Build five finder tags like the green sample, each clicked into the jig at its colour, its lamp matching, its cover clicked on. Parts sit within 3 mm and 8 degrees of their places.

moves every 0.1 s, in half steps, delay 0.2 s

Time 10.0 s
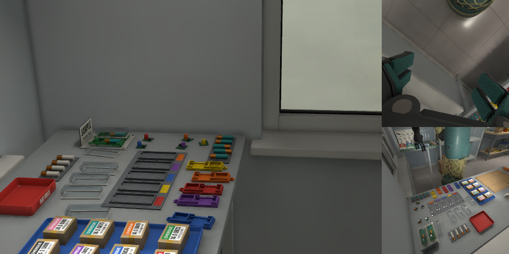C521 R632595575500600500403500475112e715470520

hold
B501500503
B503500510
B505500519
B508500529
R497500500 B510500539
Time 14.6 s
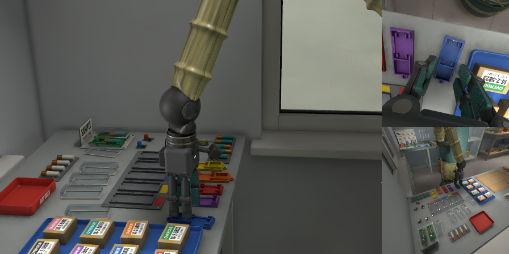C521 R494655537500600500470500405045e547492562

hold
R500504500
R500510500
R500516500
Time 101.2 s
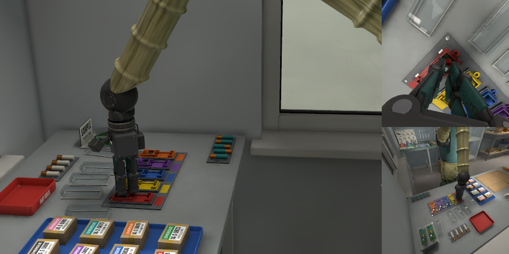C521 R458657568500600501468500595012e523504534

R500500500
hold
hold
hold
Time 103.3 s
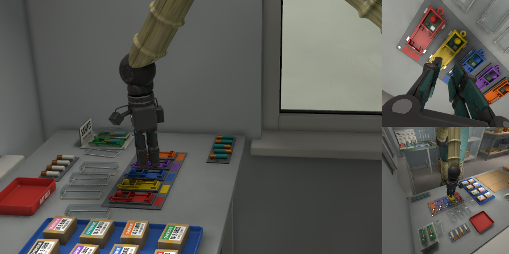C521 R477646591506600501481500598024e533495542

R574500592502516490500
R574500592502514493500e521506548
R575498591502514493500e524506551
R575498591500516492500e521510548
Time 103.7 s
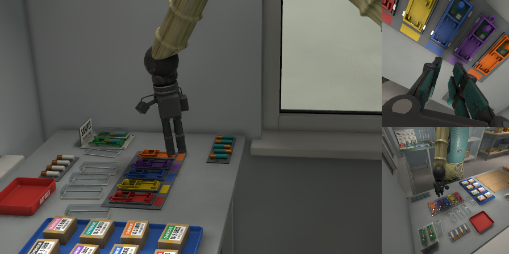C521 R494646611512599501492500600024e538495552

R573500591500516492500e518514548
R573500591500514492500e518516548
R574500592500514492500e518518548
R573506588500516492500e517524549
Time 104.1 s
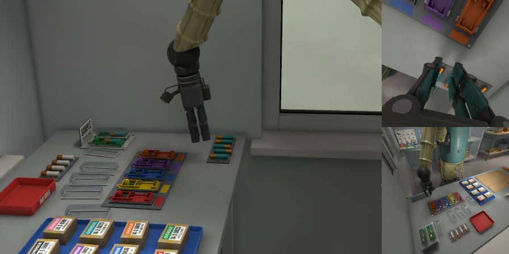C521 R508646629517599499503501600024e543498563

R565520576502514493500e511532549
R552532561502510493500e506536543
R530530537e498530528
R513522515501502499500
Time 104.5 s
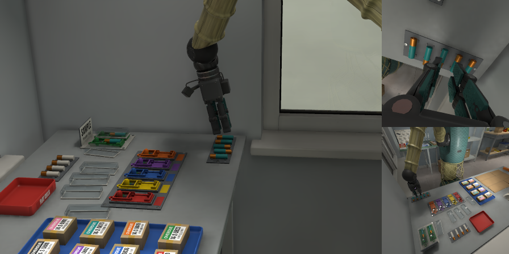C521 R522650646522597497513500599024e546504574

R503508503
hold
R499500499
hold
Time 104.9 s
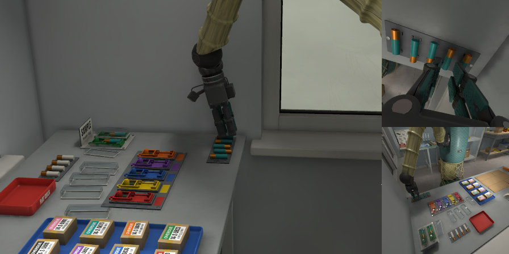C521 R524653648523597497514500599024e545507576

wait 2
R500498497
hold
R500498497
hold
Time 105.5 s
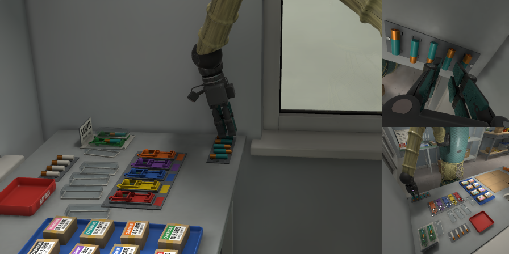C521 R524653648523597497514500599024e545507576

hold
R500506500500502500500
R500512500500506500500
R501518501500506500500
R501522501500504500500
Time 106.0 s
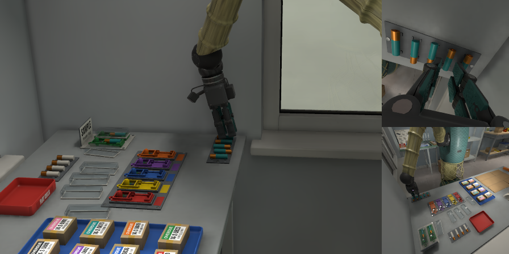C521 R524655648523597497516500599024e545508576

R501518499
R500512497
hold
R500500500500500500476
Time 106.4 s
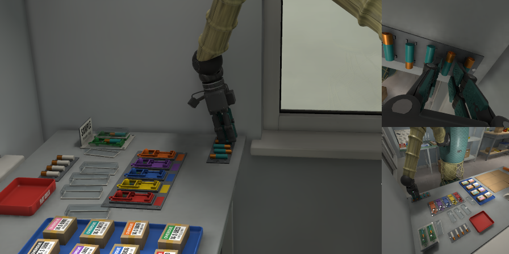C521 R524658648523597496518500598024e544511577

hold
hold
hold
R500496497
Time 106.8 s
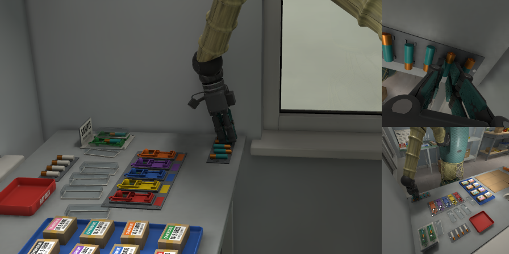C521 R524658648523597496518500598013e543511578

R500482497
R499464499
R493444495
R479438489
R450458477e490482471
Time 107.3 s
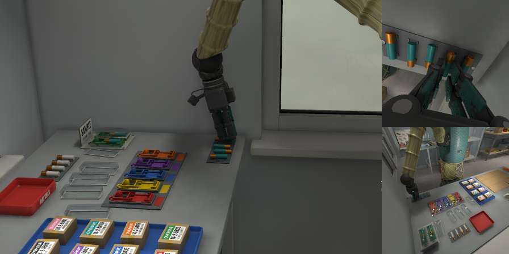C521 R524653648523597496518500598013e545506575

R423482464e471504470
R402498456e454520463
R391498450e450524459
R390500448e451528460
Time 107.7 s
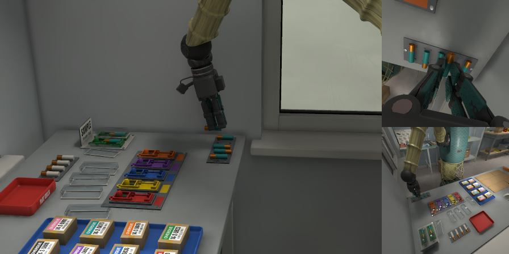C521 R511646642523597496518500598013e539506567

R392504451e454532466
R409520458e459538475
R431534468e465540485
R463534482
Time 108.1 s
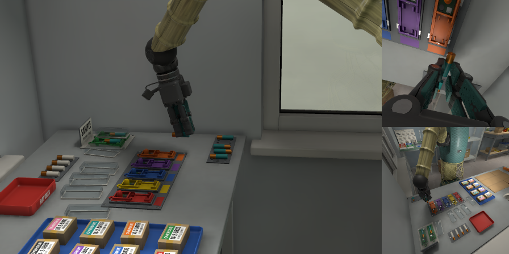C521 R487646631523597496518499598013e528513560

R486528494
R499514499
hold
hold
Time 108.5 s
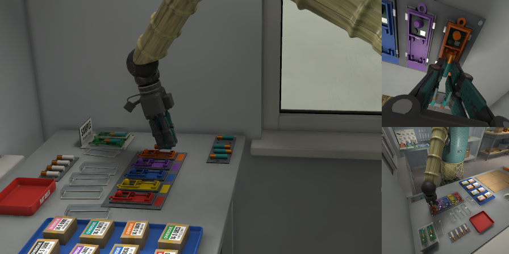C521 R480654628523597496518500598013e525519559

hold
R500504500
R501508501
R503510500
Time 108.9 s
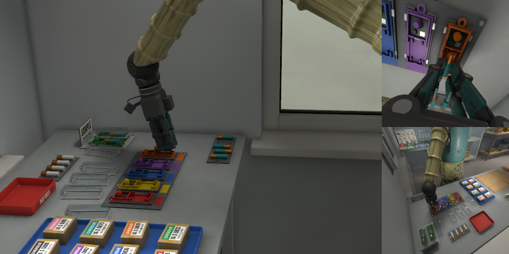C521 R480654628523597496518500598013e525519559

R501510499
R499510499
R499510499
R500510500
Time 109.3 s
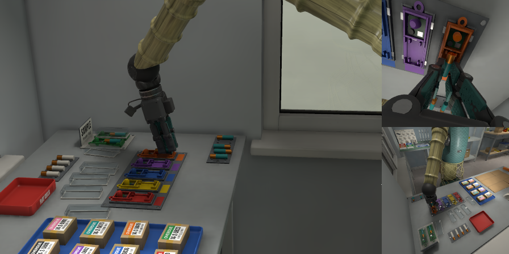C521 R480656628523597496518500598013e524520560

R501508499
R500498500
hold
hold
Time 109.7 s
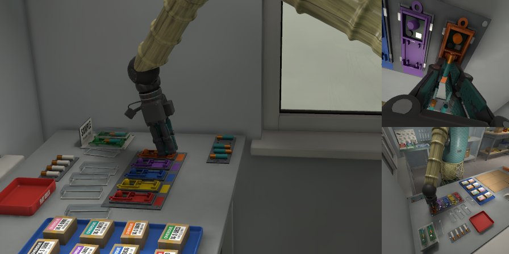C521 R480657628523597496518500598013e524521560

hold
hold
hold
R501500499500500500510
hold
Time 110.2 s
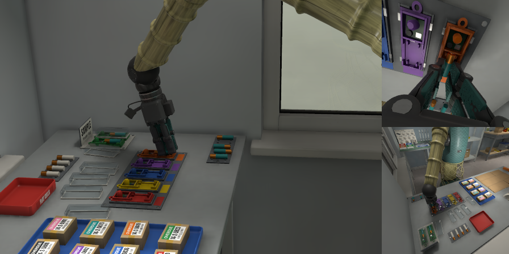C521 R480657628523597496518500598013e524521560

hold
hold
R500496500
R500482500
R501466499
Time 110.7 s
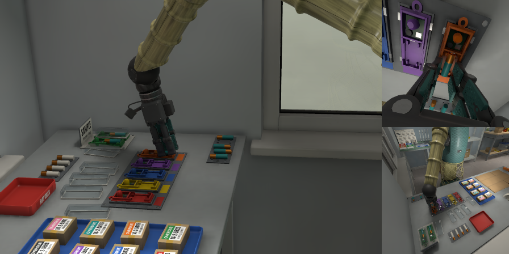C521 R480657628523597496518500598023e524521560

R512452505
R525448516
R552464534500498500500
R578486548
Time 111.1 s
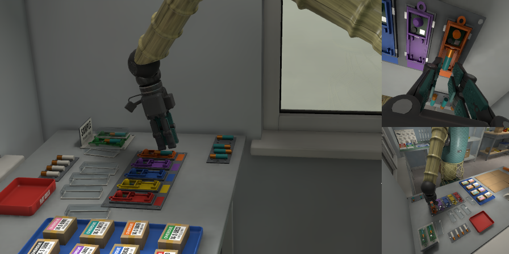C521 R483648630522597496518500598023e527514559

R594498558
R600498564500498500500e548482551
R601498563e552484553
R600500561501498499500e548488548
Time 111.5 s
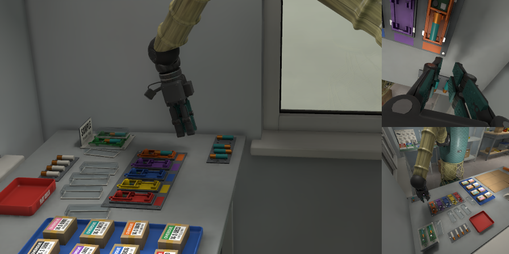C521 R502646642522597496516500599023e537509568

R592514558
R575524548500498500500
R551530530
R526524514
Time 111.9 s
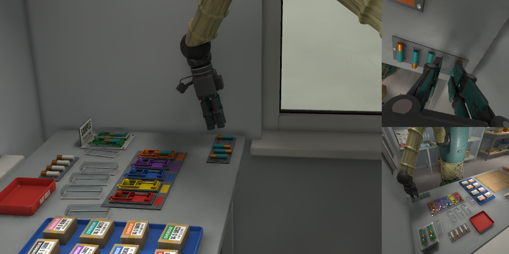C521 R522649654522597497515500599023e546509578

R508512503
hold
hold
hold
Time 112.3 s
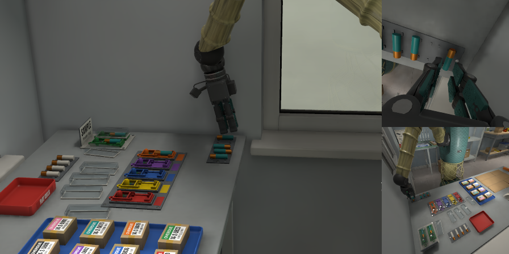C521 R525653656522597497514500599023e547510581

R500506500500502500500
R501512501500504500500
R503518500500506500500
R501522499
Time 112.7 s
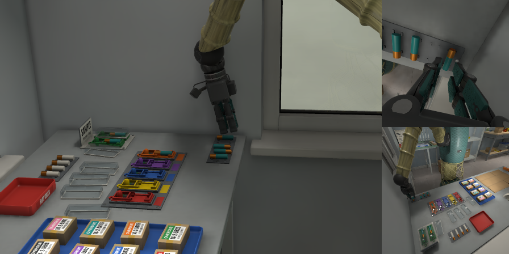C521 R526654657522597496516500599023e547512581

R500518500
R500510500
R499504499
R499500499500502500477
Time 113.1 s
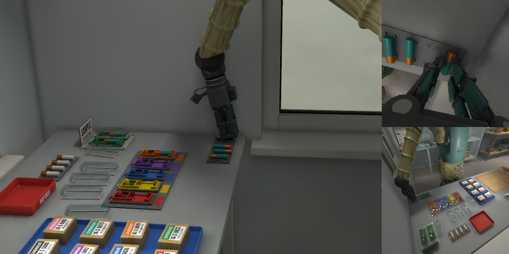C521 R526658657523597496518500598023e546514582

hold
hold
hold
R501496499
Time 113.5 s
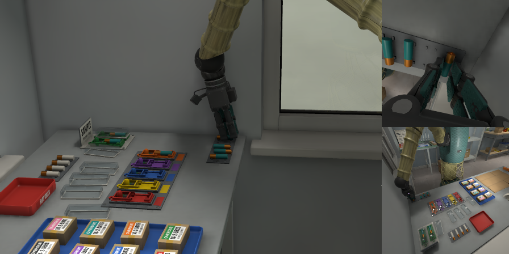C521 R526658657522597496519500598013e545515582

R501480499
R497460497
R492440491e508462479
R483434481e506458471
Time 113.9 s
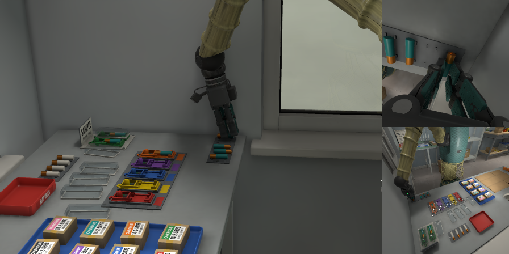C521 R525653656522597496518500598013e546512581

R458456459e487472461
R433482437e467488451
R414496421501498499500e455496444
R407498414e452500441
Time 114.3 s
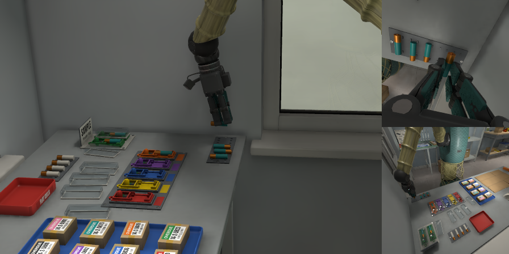C521 R517645648522597496519500598013e544505573

R407498411e452504441
R406500412e455508441
R406502412e457510442
R409504415e458514447
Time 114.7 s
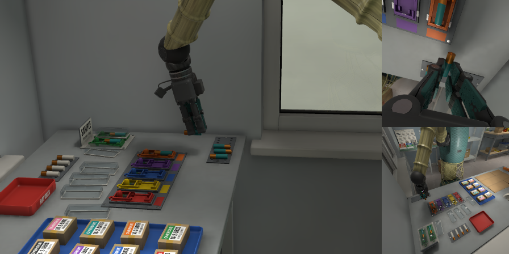C521 R496645629523597497518499598013e533506559

R424520426e461524460
R441536443
R465540467
R487530488
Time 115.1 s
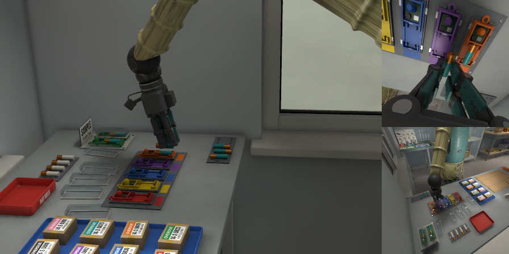C521 R478650613523597497518499598013e524511549

R497514497499500501500
hold
R500500500
hold
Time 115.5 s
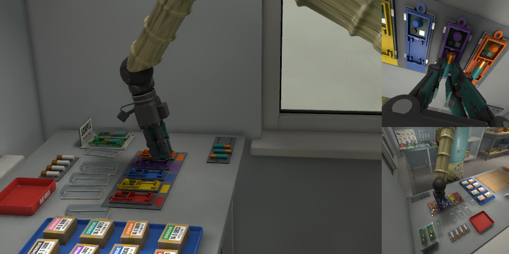C521 R477653612523597496518500598013e522514549

hold
hold
R503500500
hold
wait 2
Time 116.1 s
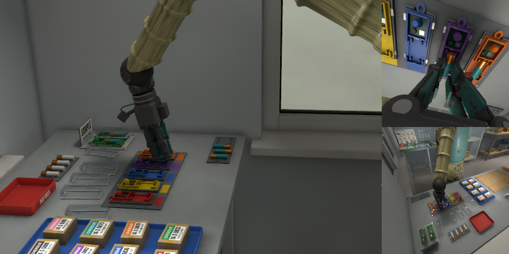C521 R478654612523597496518500598013e522514549

R500502500
R500506500
R500510500
R500510500
R500510500
R500510500
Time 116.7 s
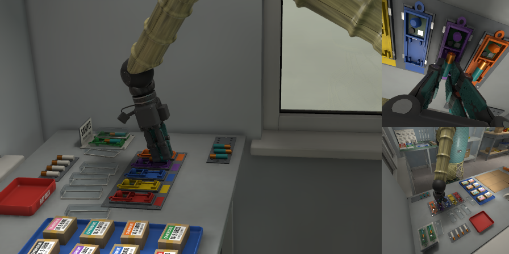C521 R478656612523597496518500598013e522515549

R500510500
R501510499
R500500500
hold
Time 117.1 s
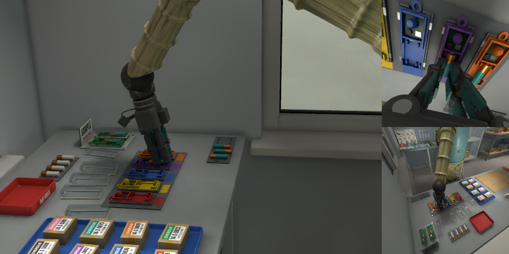C521 R477657612522597496518500598013e521517550

hold
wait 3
R501500499500500500510
hold
hold
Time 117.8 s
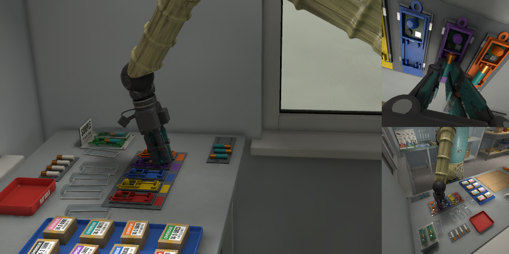C521 R477657612522597496518500598013e521516550

hold
hold
R500488500
R500472500
R510456502
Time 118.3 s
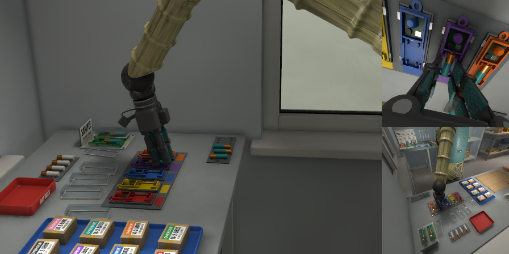C521 R478657612523597496518500598023e522516550

R524448506
R550460511
R584482519
R608496525e544458525
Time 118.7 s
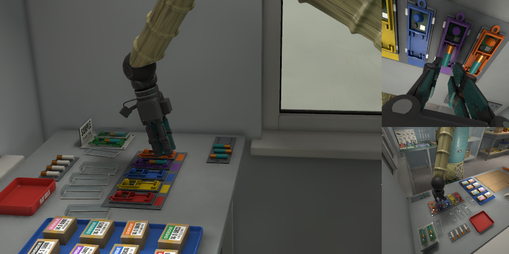C521 R483647613522597496518500598023e526508548

R617500527e548460530
R615506524e544468531
R602514521e536480532
R577522517e522494528
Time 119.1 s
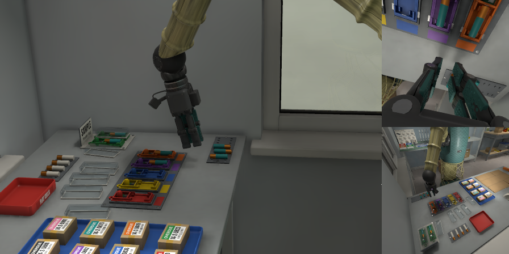C521 R505647618522597496518500598023e536499555

R543526510e507506520
R518520502e498510510
Re497506503
hold
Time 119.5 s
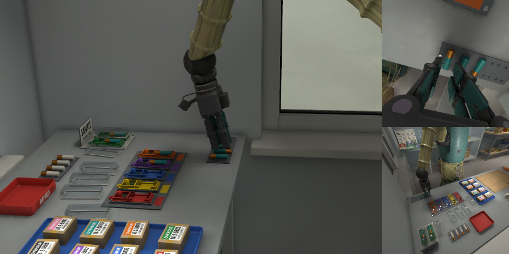C521 R519653621522597496517500598023e539499560

hold
hold
hold
hold
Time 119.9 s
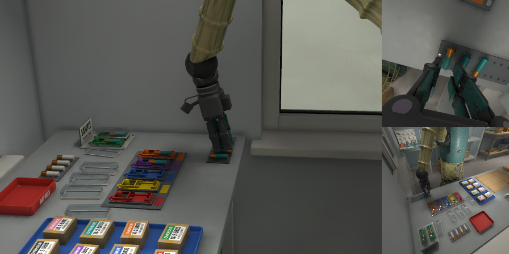C521 R519653621522597496518500598023e539499560

R499498499
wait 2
R500500500
R500506500
R500514500
R499520499
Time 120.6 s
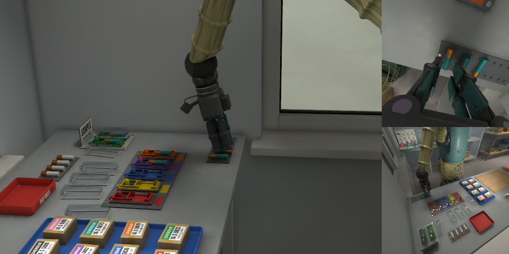C521 R519653621522597496518500598023e539500560

R500522497
R501518499
R501512499
hold
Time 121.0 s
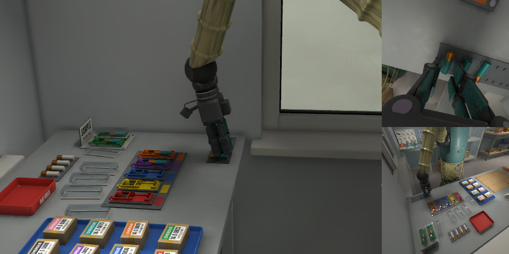C521 R519657621523597496518500598023e537503561

R499500499500500500477
hold
R500500500
hold
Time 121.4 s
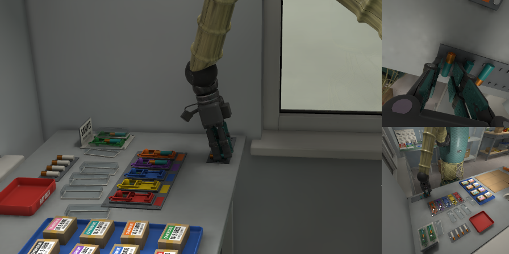C521 R519658621523597496518500598013e537503561

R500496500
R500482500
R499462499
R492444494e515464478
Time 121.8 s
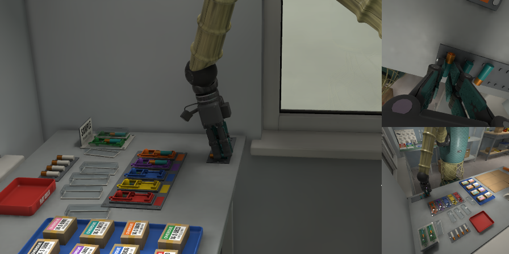C521 R519657621523597496518500598013e537502561

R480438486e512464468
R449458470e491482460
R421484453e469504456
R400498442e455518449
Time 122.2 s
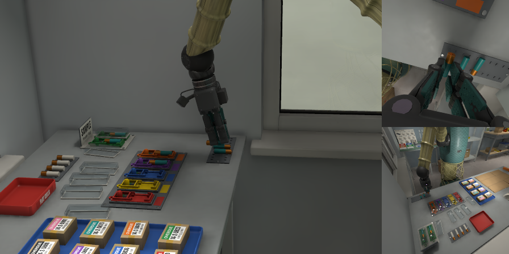C521 R511645617522597496518500598012e539496554

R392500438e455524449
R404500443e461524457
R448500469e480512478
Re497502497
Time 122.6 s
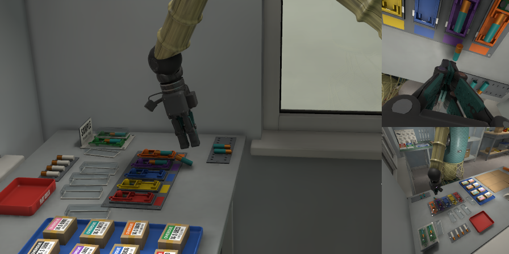C521 R492645606523597496518500598000e529501543

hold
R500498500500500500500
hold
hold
